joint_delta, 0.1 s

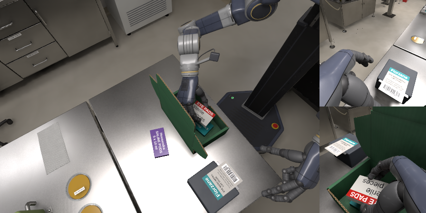R joints 55 58 -61 106 71 -71 38, 507 -123 1002, -4 59 -81, 99 14 6, 50, tips 14 12 124, 24 76 125, 6 79 126, -10 43 56, -22 42 51. L joints 51 92 -76 112 52 -71 115, 556 128 1072, 39 -55 -74, -82 -58 0, 96, tips 15 12 123, 24 -105 124, 6 -106 125, -10 -40 66, -22 -39 59. Torso joints 530. Base. Camera 765 13 1617, -25 -38 -89, -69 71 -11

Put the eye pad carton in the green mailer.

R507471484487497513457485t501515499i500496499m500489497r500500500l501499501 Lt500500500i500500500m499500500r500500500l500500500
